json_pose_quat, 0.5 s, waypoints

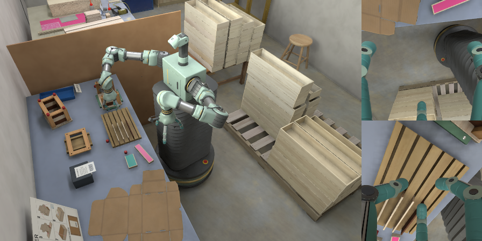R 484 -220 119, -3 0 -100, -98 18 3, 49, tips 0 -32 147, 28 16 147, -28 16 146. L 382 354 319, 0 0 -100, 24 -97 0, 142, tips 0 82 147, 71 -41 147, -71 -41 147. Base. Camera 911 1228 1444, -40 -57 -72, -82 58 0
{"right": {"position": [0.484, -0.220, 0.119], "rotation": [0.013, 0.641, -0.768, -0.010], "gripper": 0.049, "thumb": [0.000, -0.032, 0.147], "index": [0.028, 0.016, 0.147], "middle": [-0.028, 0.016, 0.146]}, "left": {"position": [0.382, 0.354, 0.319], "rotation": [0.001, 0.992, 0.123, -0.002], "gripper": 0.142, "thumb": [0.000, 0.082, 0.147], "index": [0.071, -0.041, 0.147], "middle": [-0.071, -0.041, 0.147]}, "base": [0.000, 0.000, 0.000]}

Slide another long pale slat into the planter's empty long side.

{"right": {"position": [0.559, -0.063, 0.062], "rotation": [0.002, 0.641, -0.768, 0.000], "gripper": 0.048, "thumb": [0.000, -0.032, 0.146], "index": [0.029, 0.017, 0.147]}, "left": {"position": [0.382, 0.355, 0.319], "rotation": [0.001, 0.992, 0.122, -0.002]}}
